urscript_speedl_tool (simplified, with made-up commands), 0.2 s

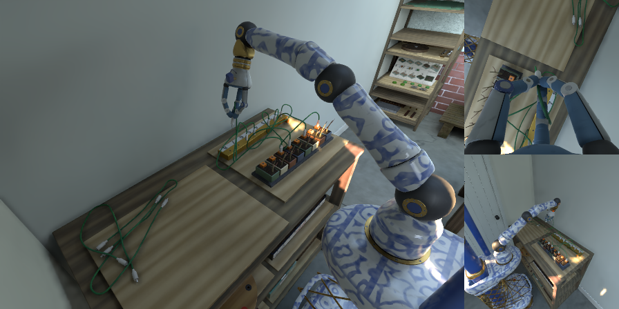R -11 427 753, -21 91 -37, -64 16 75, 1, tips 0 -14 146, 5 1 146, -4 4 147. Base. Camera 1537, -2 63 78, 100 3 0

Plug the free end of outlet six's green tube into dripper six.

speedl(in_tool([-0.214, -0.004, -0.096, -0.09, -0.20, -0.57]), a=5)
rq_move(253)
set_thumb([0.000, 0.000, 0.000])
set_index([0.000, 0.000, 0.000])
set_middle([0.000, 0.000, 0.000])
set_base([0.000, 0.000, 0.00])
